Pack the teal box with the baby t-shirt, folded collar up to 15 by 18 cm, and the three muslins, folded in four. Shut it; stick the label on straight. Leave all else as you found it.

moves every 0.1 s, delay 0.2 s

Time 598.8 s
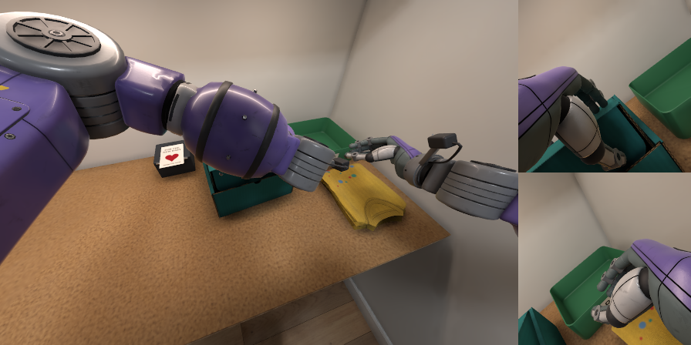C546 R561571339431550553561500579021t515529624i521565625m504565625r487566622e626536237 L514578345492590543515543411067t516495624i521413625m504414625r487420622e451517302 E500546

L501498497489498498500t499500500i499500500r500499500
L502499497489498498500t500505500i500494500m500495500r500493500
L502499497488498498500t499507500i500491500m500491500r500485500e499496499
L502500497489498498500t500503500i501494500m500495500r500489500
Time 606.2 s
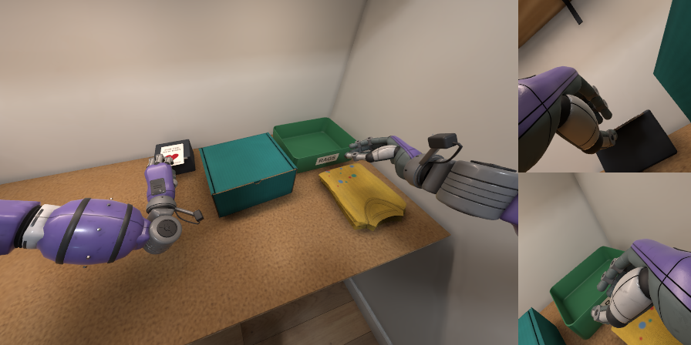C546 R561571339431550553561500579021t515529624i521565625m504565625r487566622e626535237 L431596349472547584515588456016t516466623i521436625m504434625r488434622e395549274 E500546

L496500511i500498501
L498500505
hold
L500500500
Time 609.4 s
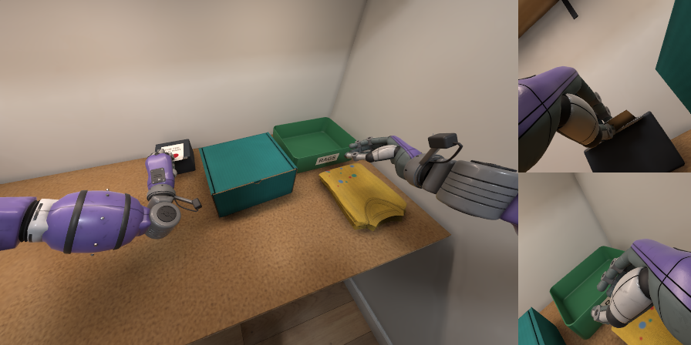C546 R561571339431550553561500579021t515529624i521565625m504565625r487566622e626535237 L428594356472547584515588455000t516460623i521448625m504448625r488449621e394548273 E500546

hold
hold
L500499500
hold
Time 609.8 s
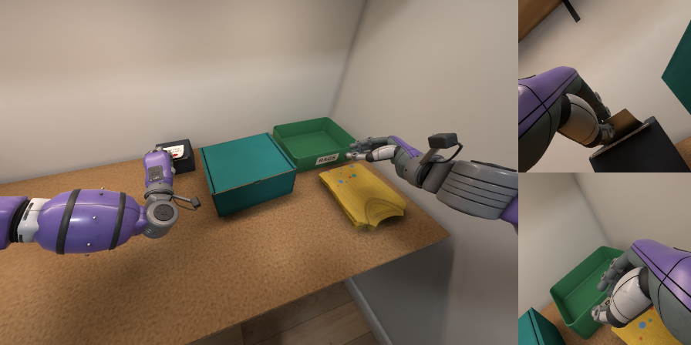C546 R561571339431550553561500579021t515529624i521565625m504565625r487566622e626535237 L429591355472547584515588455000t516460623i521448625m504448625r488450621e393547273 E500546

hold
Lt500492497i500507497
L501496499
L501489497e497493499
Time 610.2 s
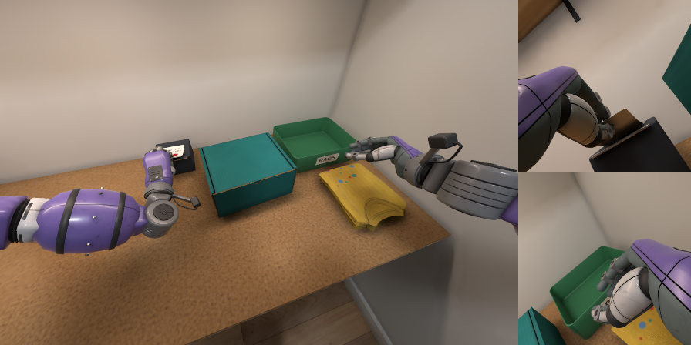C546 R561571339431550553561500579021t515529624i521565625m504565625r487566622e626535237 L429591355472547584515588456000t516460623i521448625m504448625r488450621e393547273 E500546

L502481495501500500500e495490497
L504476493502500501500e494489496
L506473492502500501500e495489496
L508473492502500501500
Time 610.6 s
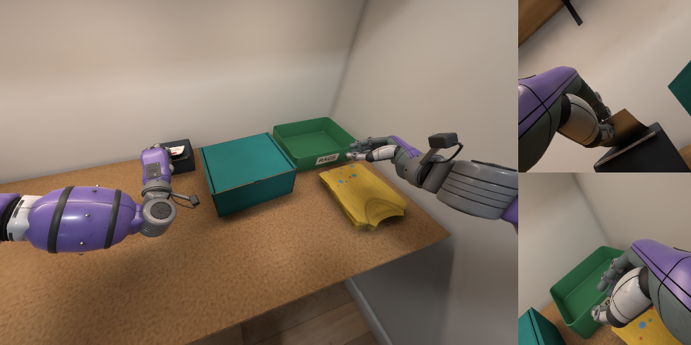C546 R561571339431550553561500579021t515529624i521565625m504565625r487566622e626535237 L429587354472546584515589456000t516460623i521449625m504448625r488450621e392545272 E500546

L510473491503499501500
L512475491504499501500
L514476491503499501500
L516477491502499501500e505493508
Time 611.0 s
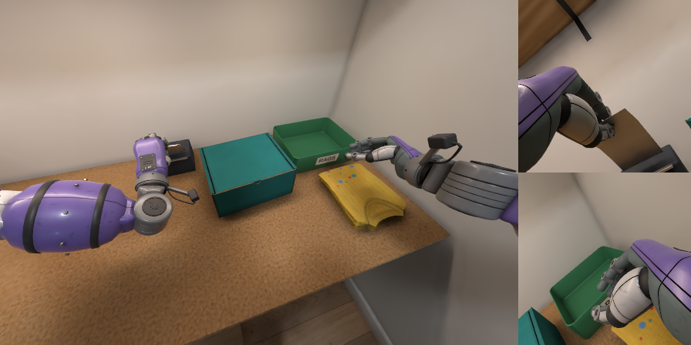C546 R561571339431550553561500579021t515529624i521565625m504565625r487566622e626535237 L432575351471543585514590459000t516460623i521449625m504448625r488450621e390541271 E500546

L519479492502499501500
L522481492502499501500e510503511
L521484493502499500500e509508509
L516489495
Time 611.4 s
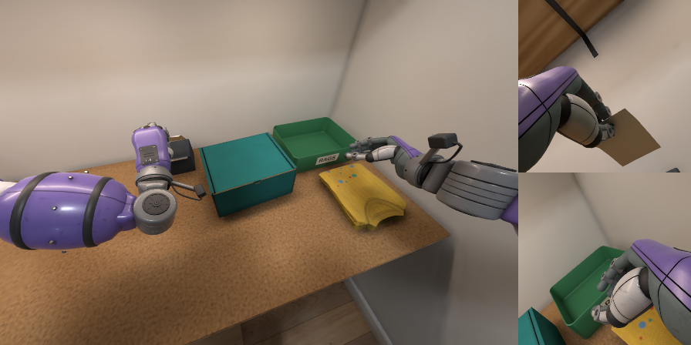C546 R561571339431550553561500579021t515529624i521565625m504565625r487566622e626535237 L439565347469540586513592463000t516460623i521449625m504448625r488450621e392539273 E500546

L510493497501500500500
hold
L501500500
hold
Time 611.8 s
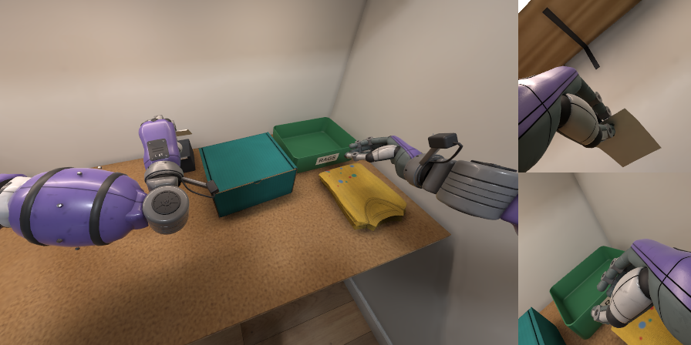C546 R561571339431550553561500579021t515529624i521565625m504565625r487566622e626535237 L446560344468538587513593464000t516460623i521449625m504448625r488450621e395541276 E500546

hold
R496498504499498497500 L504500500
R491496508498496493500 L508500500t501491497i499506498e506507504
R486494513497494489500 L511500501500499500500e508510506
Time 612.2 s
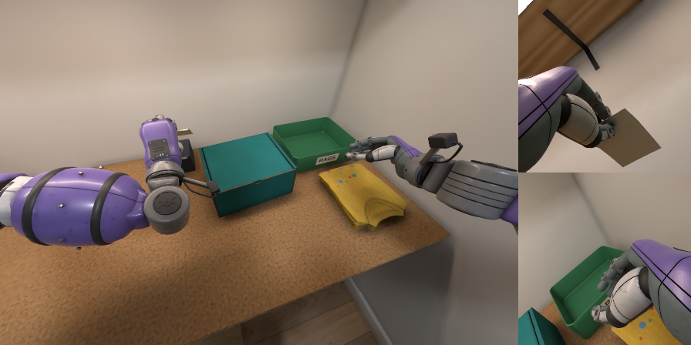C546 R561571339432551552561500580021t515529624i521565625m504565625r487566622e626535237 L446560344468538587513593465000t516460623i521449625m504448625r488450621e395541277 E500546

R484494515496493486500 L512500501e510510507
R482494515495493486500 L514500501e511509508
R482494514495493486500 L514500501500499500500e511510508
R482495514496492486500 L513500501e512509508
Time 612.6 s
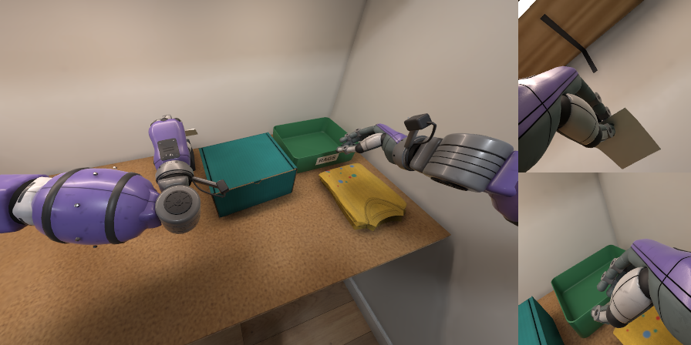C546 R555569344437564544553494585021t515529624i521565625m504565625r487566622e624537245 L451560345467538587513593465000t516459623i521448625m504448625r488450621e398544279 E500546

R482495514496491486500 L514500500e511509507
R482496514496489487500 L514501500e512510506
R482496513496488488500 L514501501500499500500e512511506
R483496513497487489500 L514501501e513511506
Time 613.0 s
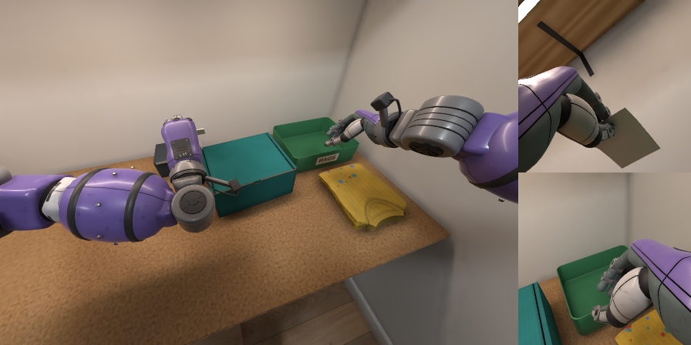C546 R547568349447578532540491591021t515529624i521565625m504565625r487566622e619537258 L457560345467538586514593465000t516459623i521448625m504448625r488450621e403548282 E500546

R482496513497487490500 L514500501499499500500e512510506
R482497513496487490500 L513500501e512510505
R482497512496487489500 L513500501e513510505
R482498511498487490500 L513501500500499500500e513510505
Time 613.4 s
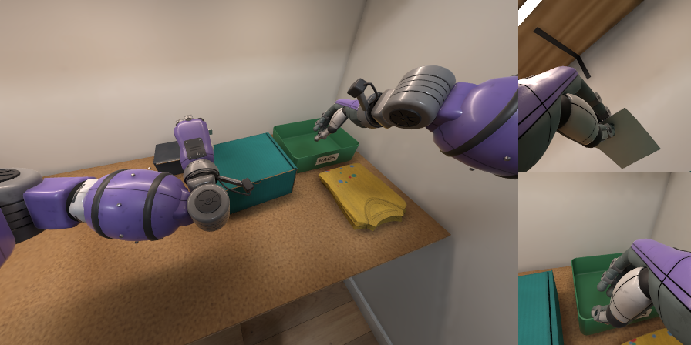C546 R540566354455588518521491597021t515529624i521565625m504565625r487566622e613535269 L463560345465539585514592464000t516459623i521448625m504448625r488450621e408552285 E500546

R482498511499486491500t500503500i500497500m500497500r500496500 L514501500e514510504
R482499511499486492500i500498500m500499500 L514500501e515509504
R482499510499485493500t501511497i500494498m500497498 L513501501e513510503
R481500510500484493500t500501500i500499500m500499500 L513501501500499500500e514511503
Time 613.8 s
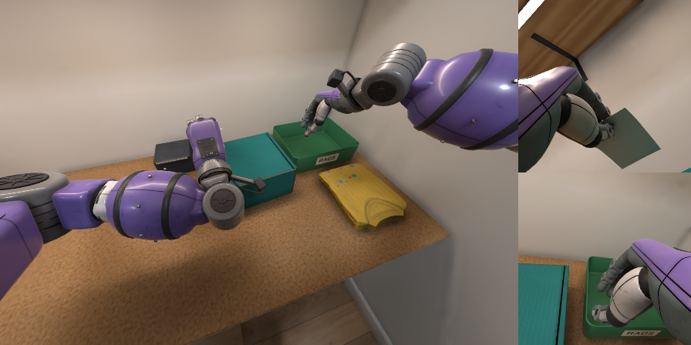C546 R533566359466594507500493600019t515530624i521564625m504564625r487564622e606533278 L468561345464539585515592464000t516459623i521448625m504448625r488450621e414557287 E500546

R481499510500485493500t501507498i500495499m500497499 L513501501e514510503
R481500509500485493500t501513496i500492498m501495499 L514501501e514510502
R482500509500485493500t500499500i500501500m501500500 L513502501e514510501
R481499509500484493500t500503499i500498500m500499500 L514502501500500500500e514510501
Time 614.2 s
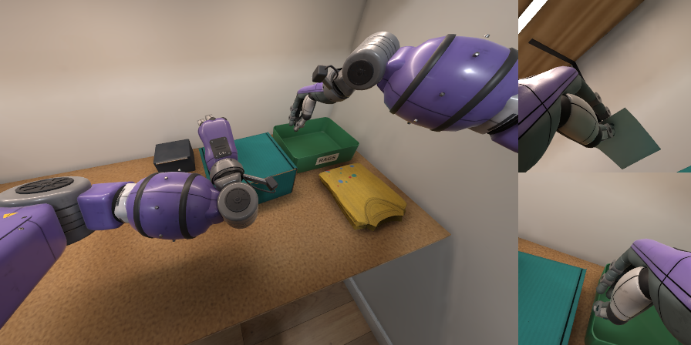C546 R525566362475597499477495597008t516537623i521559624m504561624r487562622e598530286 L474561346463539585515592464000t516459623i521448625m504448625r488450621e420561288 E500546

R481500509501484494500t499490503i500505502m500502501 L513503501499499500500e514510501
R481500508502484495500 L513504501e515511500
R481500508503484496500i500503501 L513504501e514511499
R481501507504484497500 L513505501e514510499
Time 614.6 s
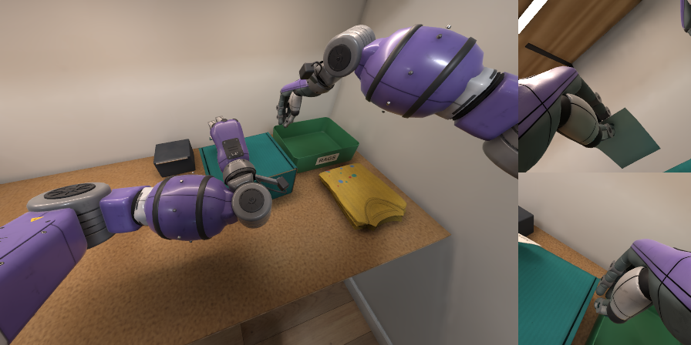C546 R518566366485599495455498589007t515537623i521559625m504560625r487562622e588529292 L480562346463540584516592464000t516459623i521448625m504448625r488450621e426565289 E500546

R481502507504484497500 L513504501500499499500e515510499
R482501507504484497500 L513505501m500502500e515510498
R482501507504484497500 L513505501e514510498
R481502507504483497500 L513505501e514510497
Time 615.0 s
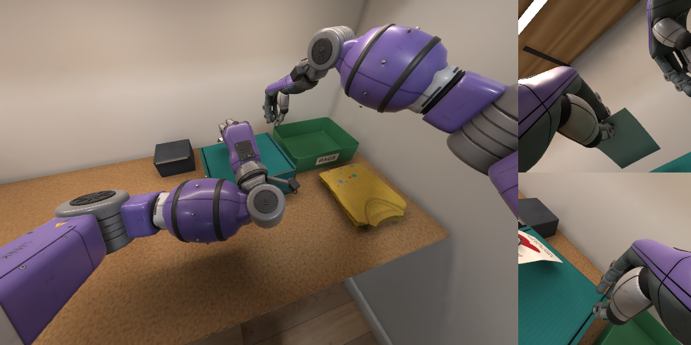C546 R510566369491600497435497576013t515533624i521561626m504561625r487562622e580530296 L485564347462540583517592464000t516459623i521448625m504448625r488450621e432570289 E500546

R482502507504484497500 L512505501e514510497
R486501505503488497500 L509505501499500500500e511509496
R490501503502492498500 L507504501e509508497
R495500502502496499500 L503501500500500500500e505504498
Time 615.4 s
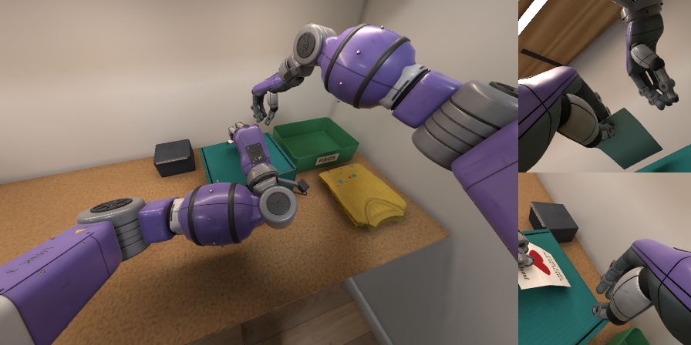C546 R503567372496600500419496559013t515533624i521561626m504561625r487562622e569530300 L490566347462540583517592463000t516459623i521449625m504448625r488450621e438574287 E500546

hold
hold
L500501500500500500500
hold
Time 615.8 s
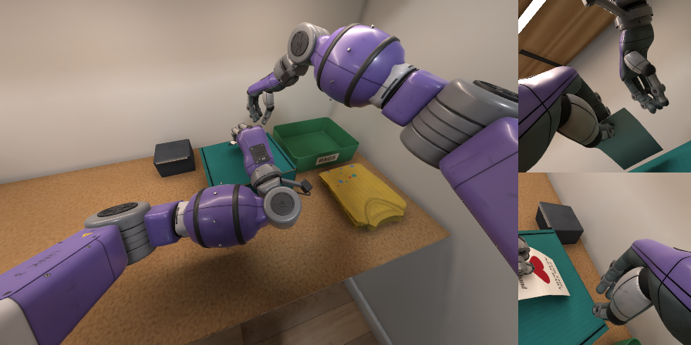C546 R501567373497600502416496554013t515533624i521561626m504561625r487562622e565530301 L492566347462541583517591463000t516459623i521449625m504448625r488450621e440576286 E500546

L500504501500499500500
L500508501500498500500e505508494
L499509501500498500500e504511492
L499509500e503511492
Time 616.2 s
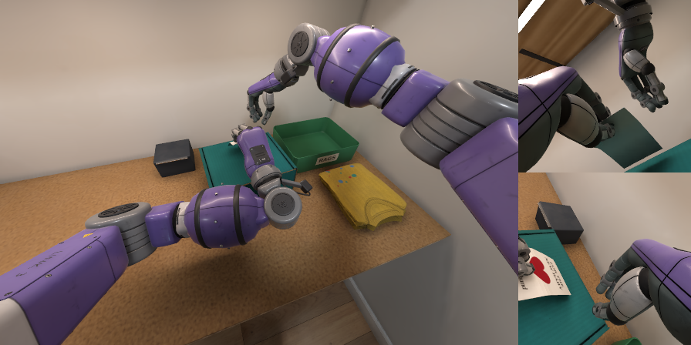C546 R501567373497600502416496554013t515533624i521561626m504561625r487562622e566530301 L492568348461540583517591463000t516459623i521449625m504448625r488450621e440576286 E500546

L501508498499500500500e502510493
L502508496498500499500e503510492
L502508494497500498500e504510491
L502508494497500498500e504510491
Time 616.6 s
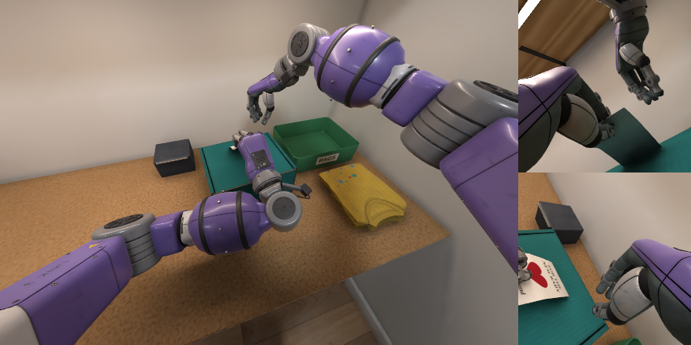C546 R501567373497600502416496554013t515533624i521561626m504561625r487562622e566530301 L492571347460541582518591463000t516459623i521449625m504448625r488450621e442581283 E500546

L503509494496500498500e504510491
L503509494496500498500e505511490
L502508495496500498500e504510490
L501509496496500499500e503509491
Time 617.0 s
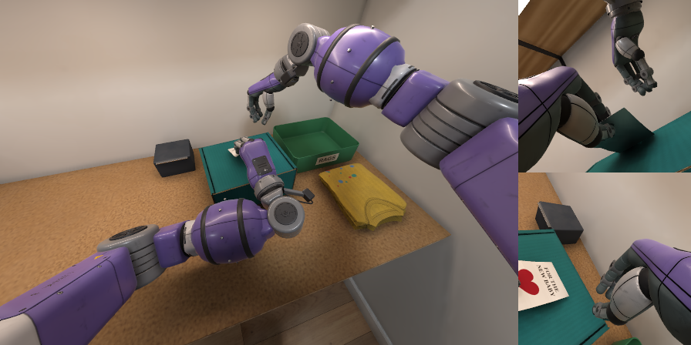C546 R501567373497600502416496554013t515533624i521561626m504561625r487562622e566530301 L493575344461547579521588458000t516460623i521449625m504448625r488450621e443585279 E500546

L501508496497500499500e504509491
L501507497497500499500e504508492
L501504498498500499500
hold
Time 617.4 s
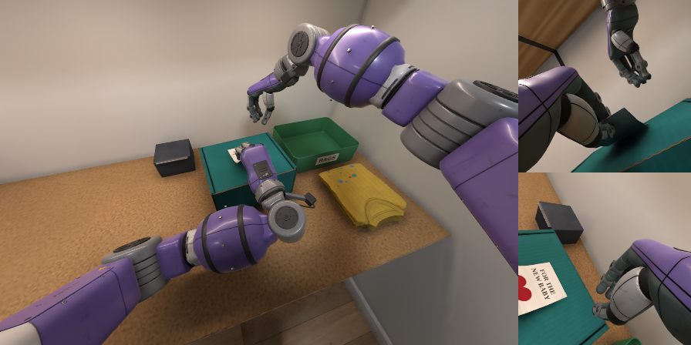C546 R501567373497600502416496554013t515533624i521561626m504561625r487562622e566530301 L493579343462552577522586453000t516459623i521449625m504448625r488450621e445589275 E500546

hold
hold
R494502496
R488506491
R482510487499499499500
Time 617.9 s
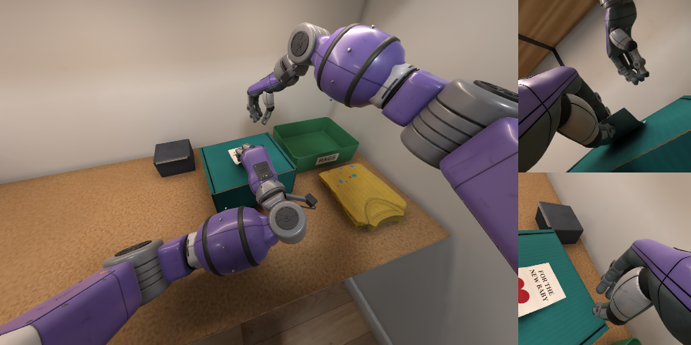C546 R501567373497600502416496554013t515533624i521561626m504561625r487562622e566530301 L494579342462553576523585452000t516459623i521449625m504448625r488450621e446590274 E500546

R480513485 Lt502492497m500503498
R480515484499500499500
R483517484
R484518485499500499500
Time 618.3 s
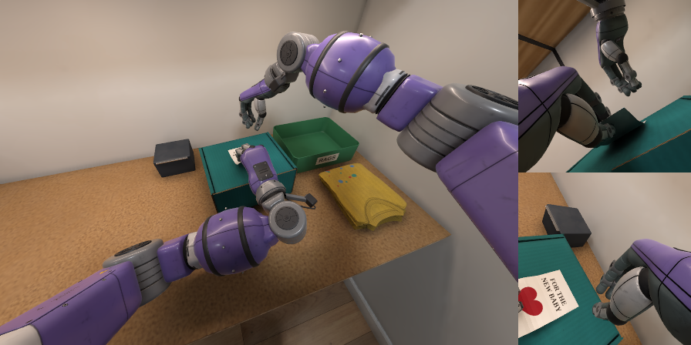C546 R494571368498600501416498554013t515533624i521561626m504561625r487562622e565532301 L493579342462553576523585452000t516460623i521449625m504448625r488450621e445590274 E500546

R486520485
R490517488
R494513492500500499500
R498510495
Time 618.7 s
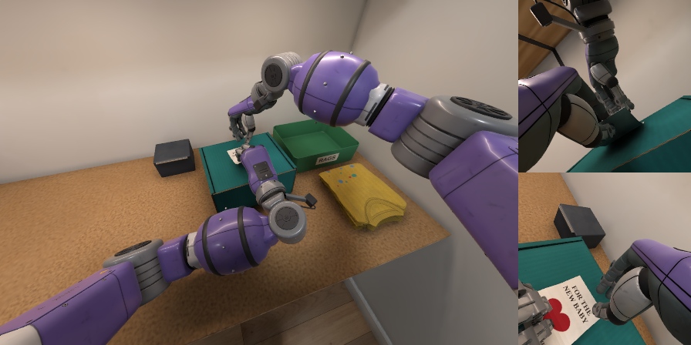C546 R487578361499600500416499554013t515533624i521561626m504561625r487562622e564536301 L493579342462553576523585452000t516460623i521449625m504448625r488450621e445590274 E500546

R499508497
R501507500
R500505501
hold
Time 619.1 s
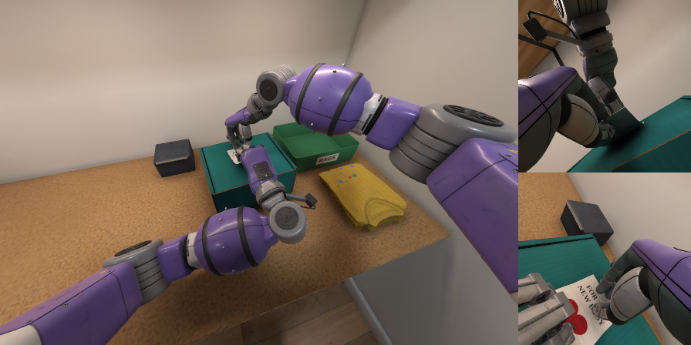C546 R486583359500600500416500554013t515533624i521561626m504561625r487562622e565538301 L493579342462553576523585452000t516460623i521449625m504448625r488450621e446590274 E500546

hold
hold
Lt500496499i500503499m500501500
L500499500t500500499i500501500m500501500
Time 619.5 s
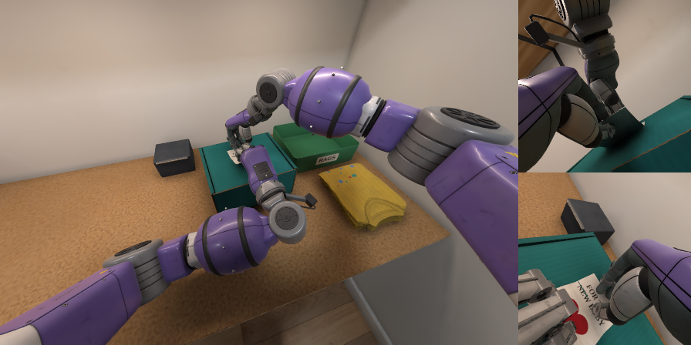C546 R486584359500600500416500554013t515533624i521560625m504561625r487562622e565538301 L493579342462553576523585452000t516460623i521449625m504448625r488450621e445590274 E500546

Lt500501500i500499500m500499500r500499500
Ri500501500 L501498499m500500499
L502498495m500499500
L504499492t500501500i500498500m500498500r500498500e505507492
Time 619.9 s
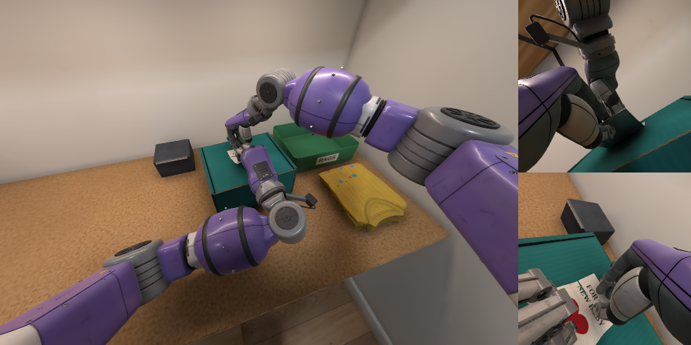C546 R486584359500600500416500554013t515533624i521560625m504561625r487562622e565538301 L493579342462553576523585452000t516461623i521448626m504448625r488450621e445590274 E500546

L506499488t500506500i500492500m500492501r500491500e508511487
L507498485t499508500i500492500m500492500r500490500e508510488
Rt499501500 L506497484t499507500e508509487
L506498484t499505500i500497500r500497501e509510485
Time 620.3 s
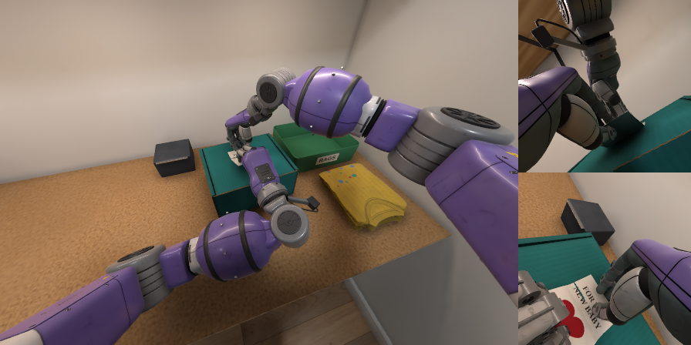C546 R486584359500600500416500554013t515532624i521560625m504561625r487562622e565538301 L495579340462553576523585452005t516465624i521445625m504445625r488446621e447592271 E500546

L506497484e509509487
L506497484t499501500e509509487
L504497488t499499499e508508488
L503497492e507506490
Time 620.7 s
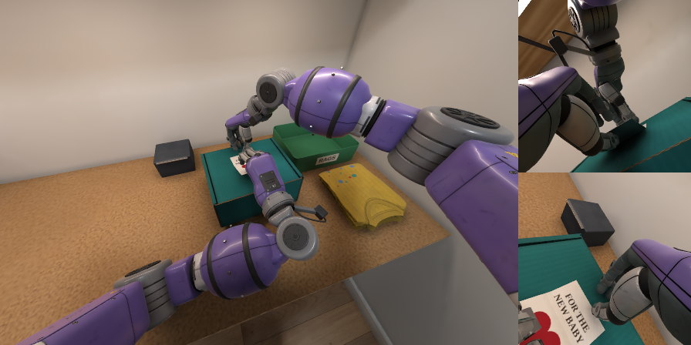C546 R486584359500600500416500554014t516532624i521561625m504561625r487562622e565538301 L497578333462553576523585452019t516473624i521439625m504439625r488438622e451596266 E500546

R500501500 L501499496t499498500
hold
hold
Lt500498500
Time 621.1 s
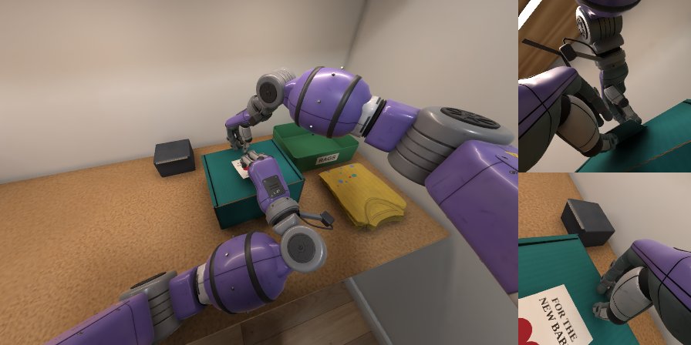C546 R486584359500600500416500554013t515533624i521560625m504561625r487562622e565538301 L498577329462553576523585452018t515472624i521439625m504439625r488438622e453599262 E500546

hold
hold
Lt501499500
hold
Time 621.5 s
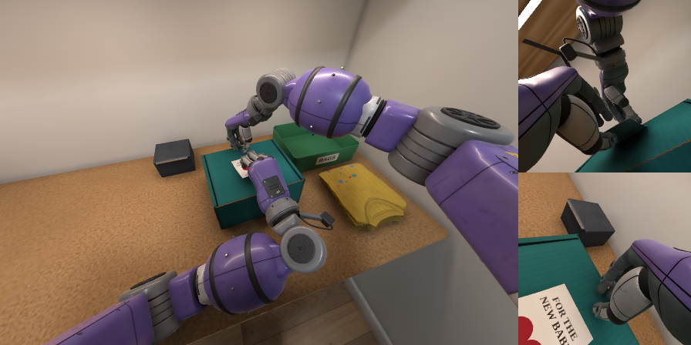C546 R486584359500600500416500554013t515533624i521560625m504561625r487562622e565538301 L498577329462553576523585452016t514470624i521439625m504439625r488438622e453599262 E500546

Rt500500501
Ri501501501
hold
Lt500501501
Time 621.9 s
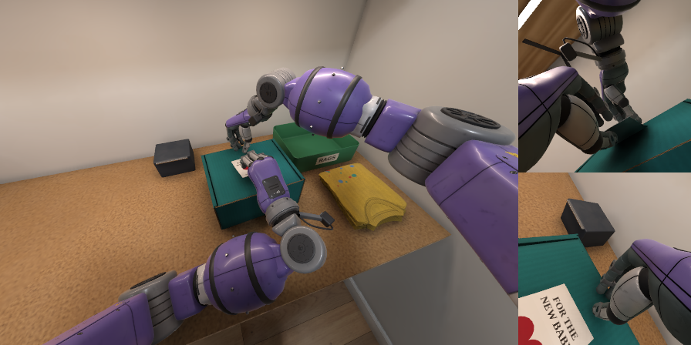C546 R486584359500600500416500554013t515533625i521561625m504561625r487562622e565538301 L498577329462553576523585452015t515469624i521439625m504439625r488438622e453599262 E500546

hold
Rt500499500i499500500
Rt500499499
Lt500498500i500501500r499501500
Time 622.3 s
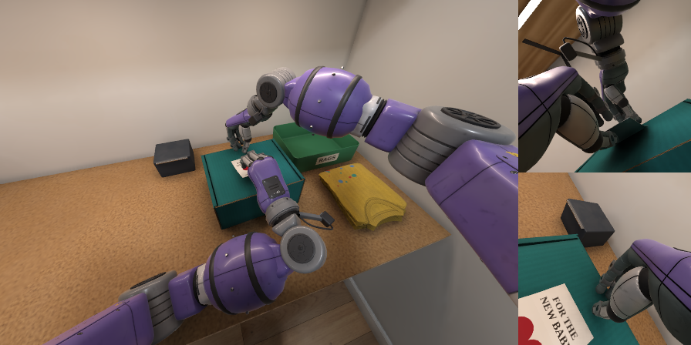C546 R486584359500600500416500554012t515533625i522561626m504561625r487562622e565538301 L498577329462553576523585452016t515470625i521439625m504439625r488438622e453599262 E500546

R501499500 Li500504500m500504500r499505500
R501495500i500501500e500494501 L501501500t500498499r500505500
R501490500e502491500 Li500505500m500504500r500506500
R502487499 L500502500i500505500m500504500r500506500
